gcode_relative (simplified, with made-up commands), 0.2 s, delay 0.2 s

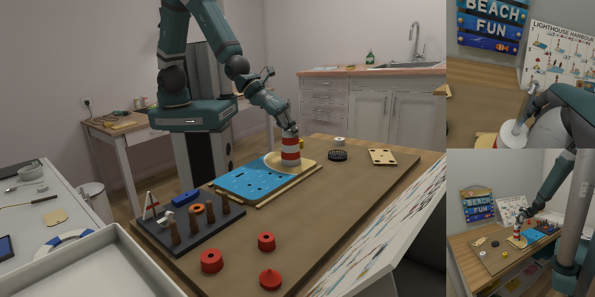R 246 474 1001, -24 34 -91, 81 58 0, 34, tips 15 13 124, 15 81 126, 6 43 74. Base. Camera 1003 603 1239, -86 -39 -34, -37 92 -12

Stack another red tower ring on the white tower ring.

G91 G1 X23.3 Y-9.2 Z20.4 A0.1 B0.0 C-3.0 S32.5
M100 (thumb) -0.1 0.9 1.0
M100 (index) 0.0 -1.0 0.0
